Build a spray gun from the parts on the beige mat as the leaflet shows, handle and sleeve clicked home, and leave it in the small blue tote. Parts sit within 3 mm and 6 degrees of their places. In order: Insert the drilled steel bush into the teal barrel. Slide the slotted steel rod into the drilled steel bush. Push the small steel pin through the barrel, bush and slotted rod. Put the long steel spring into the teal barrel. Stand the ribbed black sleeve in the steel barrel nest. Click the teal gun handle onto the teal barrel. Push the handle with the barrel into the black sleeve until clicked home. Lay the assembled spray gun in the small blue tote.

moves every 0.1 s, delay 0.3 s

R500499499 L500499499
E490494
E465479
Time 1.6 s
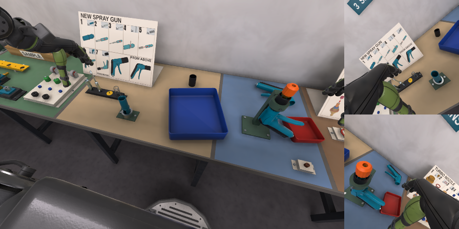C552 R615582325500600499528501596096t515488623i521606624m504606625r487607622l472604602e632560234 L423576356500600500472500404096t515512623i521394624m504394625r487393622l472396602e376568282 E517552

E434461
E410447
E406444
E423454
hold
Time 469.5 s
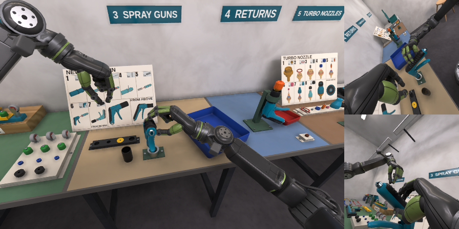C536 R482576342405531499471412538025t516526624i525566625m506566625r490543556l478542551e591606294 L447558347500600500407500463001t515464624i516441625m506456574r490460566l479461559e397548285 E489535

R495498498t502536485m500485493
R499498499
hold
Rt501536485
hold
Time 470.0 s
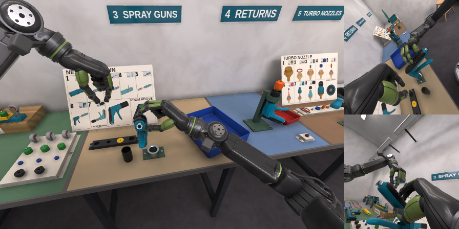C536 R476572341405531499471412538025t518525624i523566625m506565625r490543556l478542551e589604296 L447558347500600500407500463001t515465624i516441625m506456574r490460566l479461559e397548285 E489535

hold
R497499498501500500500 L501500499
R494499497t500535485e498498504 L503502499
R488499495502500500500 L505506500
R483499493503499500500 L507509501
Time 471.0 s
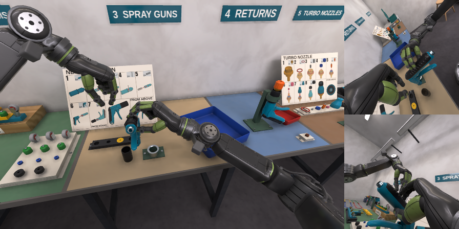C536 R469572338405531500470411534025t516525624i523566625m506565625r490543556l478542551e583604300 L451562347500600500407500463001t515465624i516441625m506456574r490460566l479461559e399551285 E489535

R492504496501499500500 L505505499
R497505498
R500503498501500500500t500536486i498482494
hold
hold
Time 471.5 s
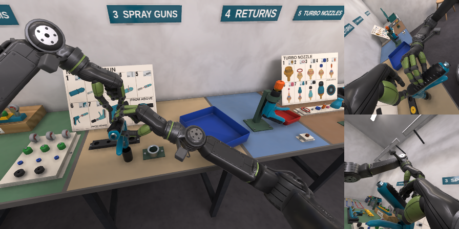C536 R460574335405532499470409530025t516525624i523566625m506565625r490543556l478542551e577606301 L454567348500600500407500464001t515465624i516441625m506456574r490460566l479461559e399553287 E489535

R500498499
hold
hold
R501498499500500500500 L500500499
R501498499499500500500 L500501499
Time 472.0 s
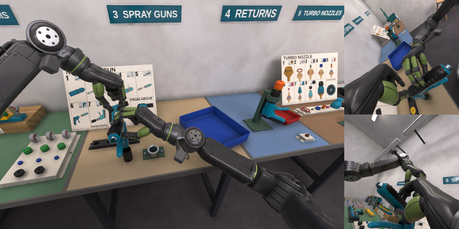C536 R459575335405532500470409529025t515525624i524566625m506565625r490543556l478542551e577606301 L454567349500600500407500463001t515465624i516441625m506456574r490460566l479461559e399553287 E489535

R501499499498501500500 L500504499
R502499499497501500500 L501505499e497502497
R502499500497501500500 L501506499
R502500500498501501500 L501506499
L500505499
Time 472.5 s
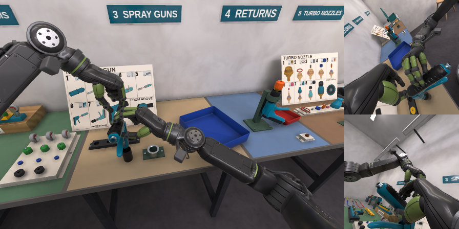C536 R460575335405532500470410532025t515525624i524566625m506565625r490543556l478542551e578605302 L454568349500600500407500463001t515465624i516441625m506456574r490460566l479461559e398554286 E489535

R500500499499500500500 L500503499
hold
hold
hold
hold
